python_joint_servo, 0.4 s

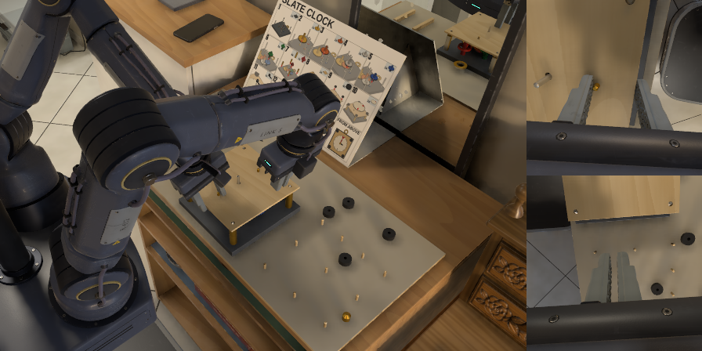R joints 17 10 11 98 -7 72 -94, 411 -266 223, -1 26 -97, 100 2 0, 6. L joints -41 47 18 102 -48 51 -1, 351 -122 97, 23 -1 -97, -97 0 -23, 43. Torso joints 480. Base. Camera -46 -748 914, 46 53 -71, 76 -65 1
right.servo_j([0.292, 0.170, 0.196, 1.716, -0.127, 1.257, -1.647])
right.gripper.move(0.006)
left.servo_j([-0.717, 0.828, 0.311, 1.789, -0.834, 0.898, -0.019])
left.gripper.move(0.043)
torso.move(0.480)
base.move(0.000, 0.000, 0.000)

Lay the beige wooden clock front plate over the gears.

right.gripper.move(0.008)
left.servo_j([-0.721, 0.845, 0.298, 1.796, -0.851, 0.874, -0.003])
left.gripper.move(0.033)
